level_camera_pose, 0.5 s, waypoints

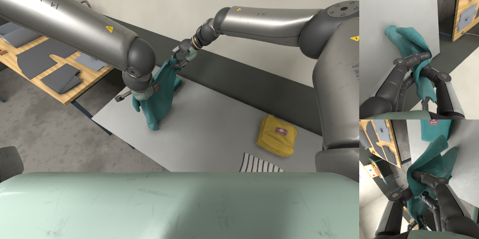R -30 443 596, -66 73 16, 66 67 -35, 0, tips 0 3 140, 23 -6 142, 0 16 150, -23 -8 140. L -167 441 391, -24 83 51, -46 -56 69, 0, tips 0 1 143, 23 12 141, 0 -13 150, -23 9 142. Base. Head 0 60. Camera 1646, 0 87 49, 100 0 0
R492611399434573516566567465000t500500500i500500500m500500500r500500500 L458610348476583551454444569000t500500500i500500500m500500500r500500500 B500500500 E500500

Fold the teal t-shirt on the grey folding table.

R510616397434573516565567464000t500512493m500476490r500501501 L476616346478585548452447570000t500482488i500500501m500523490r500503498 E500499
